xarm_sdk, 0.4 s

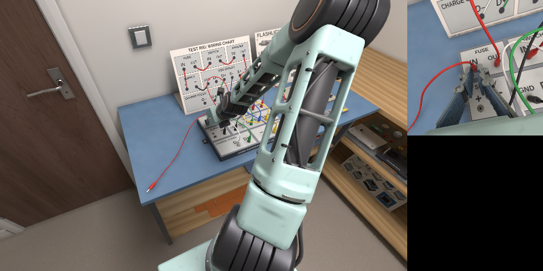R 557 -180 62, 59 1 -81, 1 -100 0, 10. Base. Camera -9 103 683, 61 -27 -75, -41 -91 0
arm.set_servo_cartesian([556.6, -179.9, 62.2, -179.8, -36.3, 0.3])
arm.set_gripper_position(64)
base.move(0.0, 0.0, 0.0)

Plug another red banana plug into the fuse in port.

arm.set_servo_cartesian([554.4, -180.0, 62.2, -179.9, -35.2, 0.3])
arm.set_gripper_position(127)
base.move(-0.1, -0.2, 0.0)
